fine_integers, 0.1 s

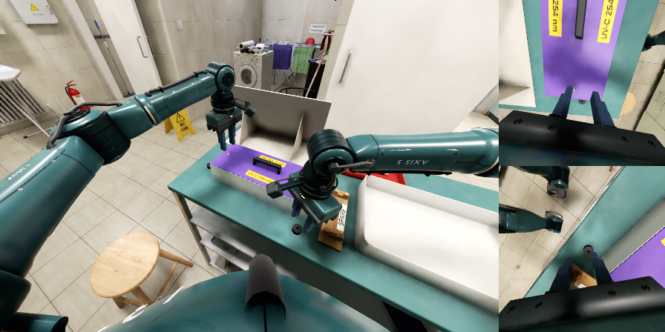R 337 -109 92, -1 0 -100, 89 45 0, 35. L 582 109 143, 1 -1 -100, -85 53 -1, 35. Base. Camera 113 5 467, 74 5 -67, 6 -100 0
33735,-10941,9198,-16391,-26735,19,3541,58165,10925,14298,-15154,27424,-162,3463,0,0,0

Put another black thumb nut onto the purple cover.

33725,-10943,9228,-16392,-26737,28,3541,59766,15628,14098,-14656,27654,-41,3462,1,-1,0
